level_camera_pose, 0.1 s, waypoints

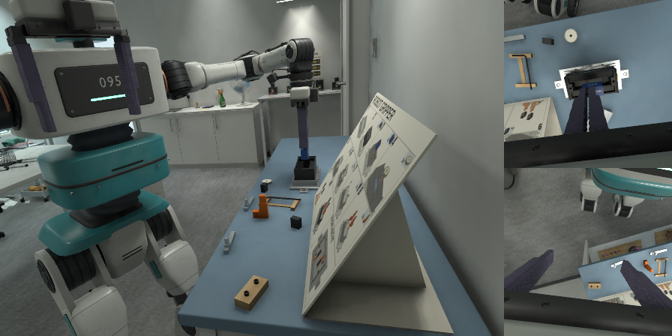R -260 50 492, 0 100 0, 62 0 78, 128. L 131 233 871, 0 100 0, 26 0 97, 4. Base. Camera 351, -3 32 95, 99 10 0
R435512373500600500562500578128 L533558468500600500526500597004 B500500500

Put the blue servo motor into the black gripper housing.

L534560470500600500525500597000
